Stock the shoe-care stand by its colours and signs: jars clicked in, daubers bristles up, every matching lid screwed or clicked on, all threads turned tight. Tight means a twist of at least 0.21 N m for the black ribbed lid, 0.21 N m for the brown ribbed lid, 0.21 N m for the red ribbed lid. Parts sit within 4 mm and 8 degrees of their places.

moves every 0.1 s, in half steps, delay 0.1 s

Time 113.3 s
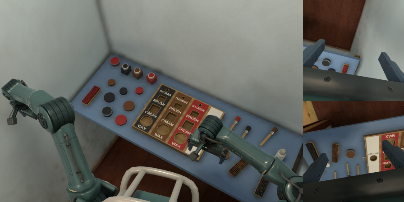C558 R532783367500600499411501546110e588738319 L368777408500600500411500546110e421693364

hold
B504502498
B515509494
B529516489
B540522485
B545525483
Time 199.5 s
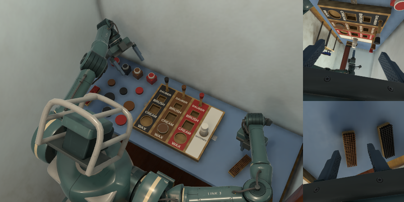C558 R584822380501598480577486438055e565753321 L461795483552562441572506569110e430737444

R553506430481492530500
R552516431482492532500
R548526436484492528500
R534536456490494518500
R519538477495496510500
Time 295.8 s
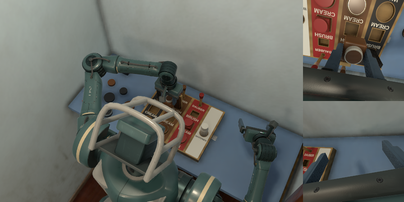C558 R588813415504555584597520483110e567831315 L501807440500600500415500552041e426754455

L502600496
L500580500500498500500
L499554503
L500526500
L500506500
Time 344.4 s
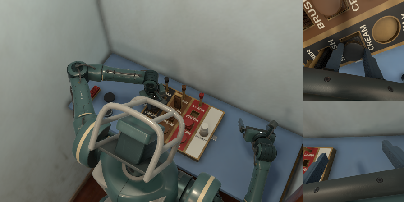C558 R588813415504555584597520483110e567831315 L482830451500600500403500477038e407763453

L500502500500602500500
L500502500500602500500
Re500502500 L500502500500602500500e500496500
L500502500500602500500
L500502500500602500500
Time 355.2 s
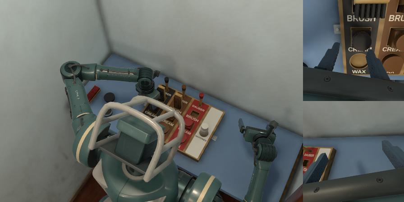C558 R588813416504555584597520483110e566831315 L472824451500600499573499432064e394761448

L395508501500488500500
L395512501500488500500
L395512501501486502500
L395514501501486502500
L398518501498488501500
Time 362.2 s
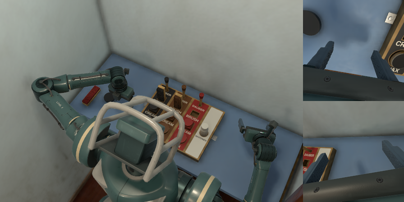C558 R588813415504555584597520483110e566830315 L443827459500600499586499448077e372764433

L426508559
L429520557500500500500
L438530552
L460534534
L482532516
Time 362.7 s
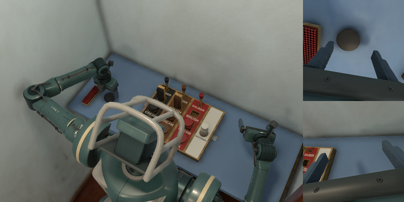C558 R588812416504555584597520483110e566830315 L426833473501600499586499449077e367765427

L494520506
hold
hold
hold
L499514498
L499528498
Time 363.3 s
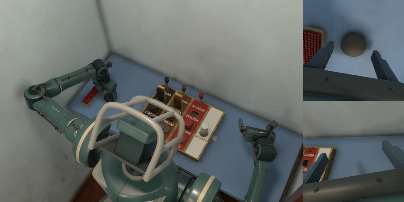C558 R588813415504555584597520483110e566830315 L425836474501600499586499448077e368765427

L500532500
L500526500
L500514500
L500504500
hold
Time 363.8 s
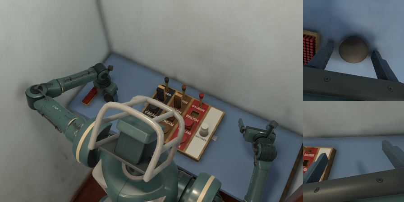C558 R588813416504555584597520483110e566830315 L425842473500600499586499449077e368766428

L500500500500500500467
hold
hold
hold
hold
hold
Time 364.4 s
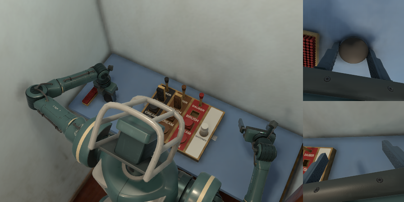C558 R588813415504555584597520483110e566830315 L425843473500600499586499449055e368766428

hold
hold
L505478497
L514456489
L538450470
L560456449
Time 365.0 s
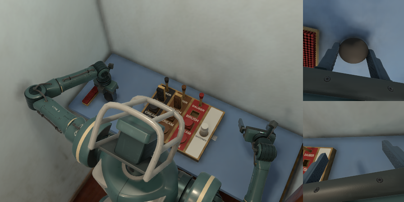C558 R588812415504555584597520483110e566830315 L429835470501600499586499449055e368765428

L576468440
Re500502500 L581478437e531490535
L580486435e540488539
L580488435e550488544
L582490434
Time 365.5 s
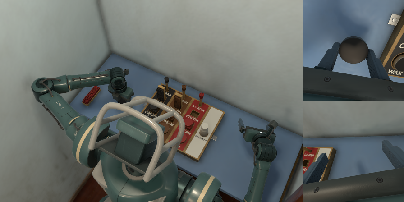C558 R588813416504555584597520483110e566831315 L448829454500600499586500448055e374764435

L582492434
L580498435
L576504440
L556512454
L534520472
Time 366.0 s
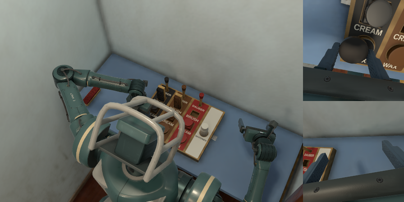C558 R588813415504555584597520483110e567831315 L470829436500600499586500448055e397762450

L516514488
hold
hold
hold
hold
L500510500e503498501
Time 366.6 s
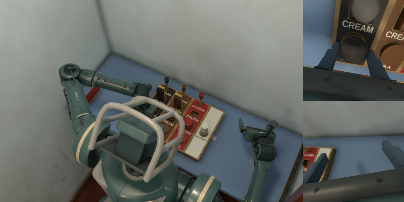C558 R588813415504555584597520483110e567831315 L472831434500600499586499448055e400763451

L500520500e505502501
L498518501
L500512500
L500508500
hold
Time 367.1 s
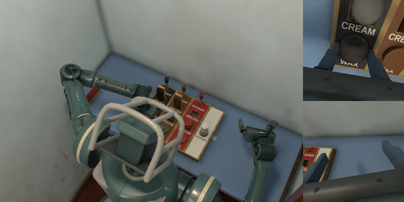C558 R588812415504555584597520483110e567831316 L472835434500600499586499449055e400764451

hold
L500502500500500500510
L500502500500500500509
hold
hold
L500494500
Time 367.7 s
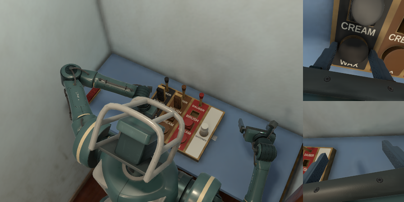C558 R588813415504555584597520483110e567831316 L472835435500600499586499449064e400764451

L500484500
L500480500
hold
L501496502
L501498502500500500473
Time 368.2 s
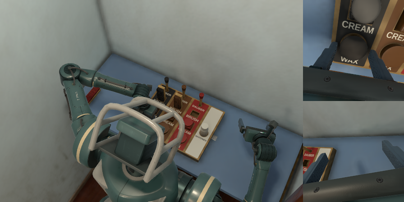C558 R588813415504555584597520483110e567831316 L472832434500600499586499448064e400763451

hold
hold
hold
hold
hold
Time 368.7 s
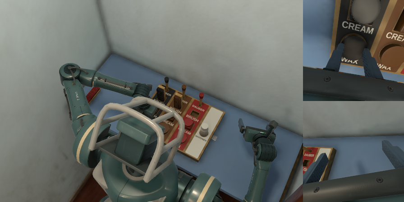C558 R588813415504555584597520483110e567831316 L473832435500600499586499448037e400763451

L500502500
L500506500
L500510500
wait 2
L500516500
L499524498
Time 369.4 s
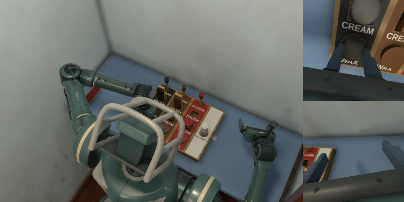C558 R588812415504555584597520483110e567831316 L473832435500600499586499448037e400763451

L499532498498500501500
L497538499
L497538499
L497534499
L497526499
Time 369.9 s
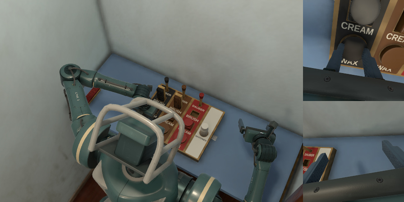C558 R588812415504554584597520483110e567831316 L473833435500600500586499448037e400763451

L497516499
L497510499
L497506499
L497504499
hold
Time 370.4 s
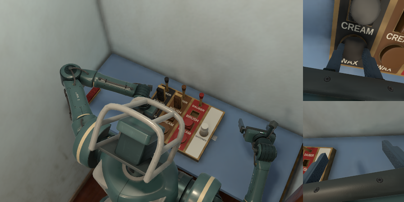C558 R588813415504555584597520483110e567831316 L473833435500600499586499448037e400763451

hold
L493490504498500501500
L481474511497498502531
L457472529492492502500
L435478544488490503500e432492464
L422488552485488502500e425498457
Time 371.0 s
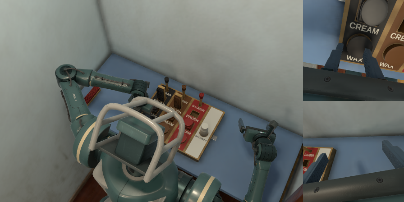C558 R588812415504555584597520483110e567831316 L466828439499600494588498452050e390762446

L417494555486488504500e434504456
L415500556487488506500e446506461
L418500557486488504500e457506463
L417498555484488505500
L417498555485488507500
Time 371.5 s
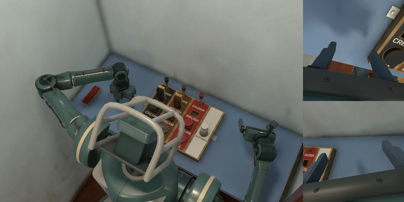C558 R588813415504555584597520483110e567831315 L443827455497598480593495463068e375763435

L419498556486488508500
L418500557486488508500
L417500555486488508500
L417502555486488508500
L421506555488488507500
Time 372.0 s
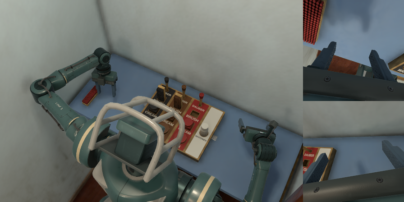C558 R588812415504555584597520483110e567831316 L420826471494594466597497474068e374764434

L426512552488490507500
L444520539493492507500e520500521
L467524523496496505500e515500517
L487516510e508502509
L498506504e503502505
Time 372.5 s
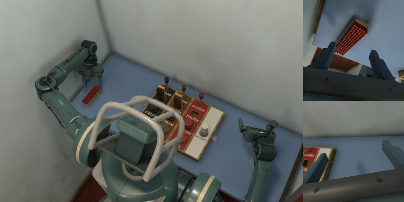C558 R588813415504555584597520483110e566831315 L405830481493590458598499482068e378765437

Le499500503
hold
L500502500
L500512500
L500526500
L502538499
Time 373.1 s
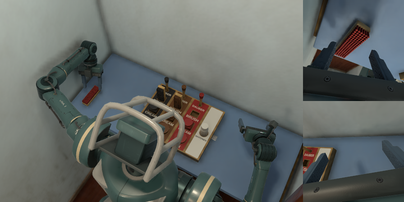C558 R588812415504555584597520483110e567831315 L405832481493591458598500482068e378765438

L499542498
L500536500
L501524502500500500500
L500512500
hold
